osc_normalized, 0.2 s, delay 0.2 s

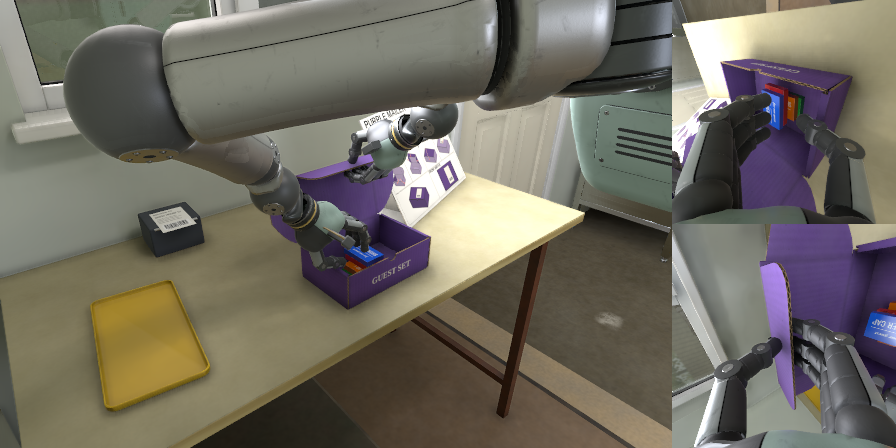R 575 60 230, 82 3 -58, -58 -2 -82, 5, tips 0 -11 143, 23 12 147, 0 11 148, -23 12 147. L 479 159 103, 8 -66 -75, 3 75 -66, 29, tips 0 24 145, 23 -23 147, 0 -23 147, -23 -23 147. Base. Camera -101 609 544, 72 -52 -46, -60 -80 -2

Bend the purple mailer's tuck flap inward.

[-0.134, -0.004, 0.103, 0.002, 0.073, 0.005, 0.49, 0.000, 0.017, 0.001, 0.000, 0.000, 0.000, 0.000, 0.000, 0.000, 0.000, 0.008, -0.001, 0.000, 0.000, 0.000, 0.000, 0.000, 0.000, 0.20, 0.000, 0.000, 0.000, 0.000, 0.000, 0.000, 0.000, 0.000, 0.000, 0.000, 0.000, 0.000, 0.000, 0.000, 0.000]
